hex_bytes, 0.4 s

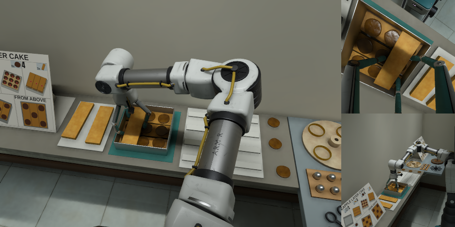R -162 773 592, 1 100 0, -99 1 15, 83, tips 0 -48 199, 41 24 200, -41 24 199. Base. Camera 1610, -1 77 64, 100 2 0

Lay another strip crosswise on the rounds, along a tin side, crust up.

8027E17774E67F87FD98B80083D8007B47CB7FF8517CC800800800800
